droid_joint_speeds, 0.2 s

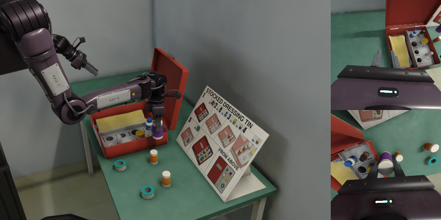R joints 11 0 1 81 -8 -91 37, 507 -225 150, 0 -1 -100, -50 -86 1, 40. L joints -19 42 -1 118 -39 -30 45, 464 220 263, 62 -34 -71, -48 -87 0, 24. Torso joints 945. Base. Camera -151 -1089 868, 54 67 -51, 78 -63 0

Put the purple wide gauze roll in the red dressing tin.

[0.01, -0.07, -0.32, -0.01, 0.02, -0.01, 0.07, 0.72, 0.00, 0.00, 0.00, 0.00, 0.00, 0.00, 0.00, 0.78, 0.000, 0.000, 0.000, 0.00]
